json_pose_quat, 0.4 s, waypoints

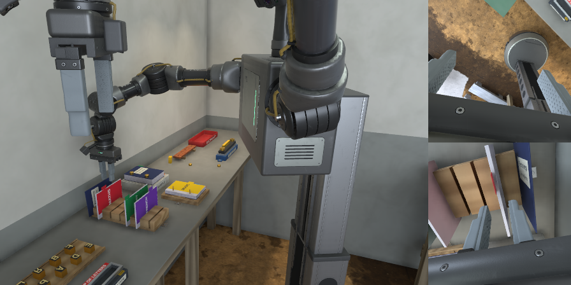R 613 -282 155, 0 0 -100, 90 -43 0, 25. L 426 444 573, 0 0 -100, 0 -100 0, 110. Base. Camera 307 857 668, -8 -95 -31, -100 8 2
{"right": {"position": [0.613, -0.282, 0.155], "rotation": [0.001, -0.845, -0.534, 0.000], "gripper": 0.025}, "left": {"position": [0.426, 0.444, 0.573], "rotation": [0.000, -1.000, 0.000, 0.000], "gripper": 0.110}, "base": [0.000, 0.000, 0.000]}

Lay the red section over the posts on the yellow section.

{"right": {"position": [0.613, -0.282, 0.108]}}
